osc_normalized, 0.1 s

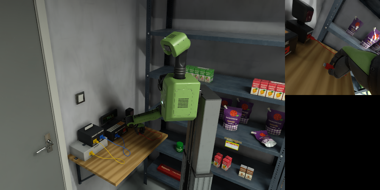R 223 -483 69, -7 -12 -99, -72 -68 13, 11, tips 16 37 123, 21 64 126, 4 61 125, -13 58 122. Base. Camera 366 1076 1057, -10 -92 -38, -99 10 1

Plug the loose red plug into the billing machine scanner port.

[0.041, -0.034, -0.014, 0.000, 0.000, 0.000, 1.00, 0.000, 0.000, 0.000, 0.000, 0.000, 0.000, 0.000, 0.000, 0.000, 0.000, 0.000, 0.000, 0.000, 0.000, 0.000]
